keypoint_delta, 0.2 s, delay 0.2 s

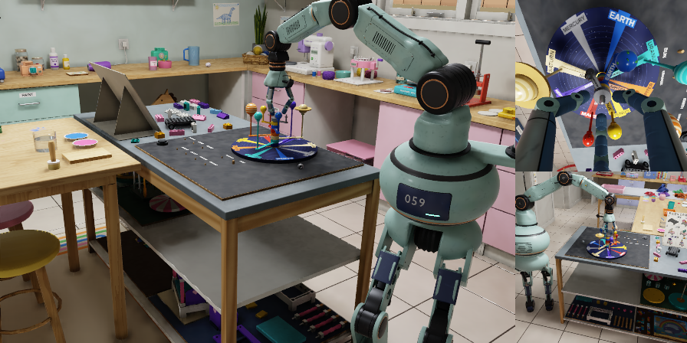R 80 405 1818, 1 100 0, -100 1 0, 39, tips 0 -28 147, 24 14 146, -23 14 147. Base. Camera 1331, 1 34 94, 100 -2 0

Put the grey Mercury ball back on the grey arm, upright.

R497477468501500499501500499t500500500i500501500m500500500
